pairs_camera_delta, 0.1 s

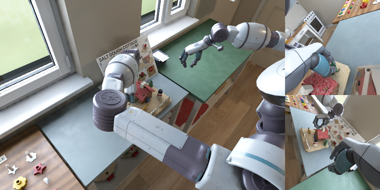R 292 -193 1153, -7 66 75, -100 -10 -1, 21, tips 21 37 154, 30 78 155, 6 79 154. L -76 16 1102, -2 59 81, -9 -81 58, 3, tips 23 -50 151, 30 -73 153, 6 -74 153. Base. Camera 926, 6 -66 -75

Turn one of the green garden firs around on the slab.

R: position x=+0 y=+0 z=+0 rotation rx=+0.1 ry=+0.0 rz=+0.1 grip=-1 thumb thumb_x=+0 thumb_y=+0 thumb_z=+0 middle middle_x=+0 middle_y=+0 middle_z=+0 | L: position x=-11 y=+3 z=-14 rotation rx=+0.0 ry=+0.0 rz=+0.0 grip=-3 thumb thumb_x=+2 thumb_y=-19 thumb_z=-8 index index_x=-1 index_y=+13 index_z=-5 middle middle_x=+0 middle_y=+8 middle_z=-3 | base forward=+0 left=+0 turn_left=+0.0
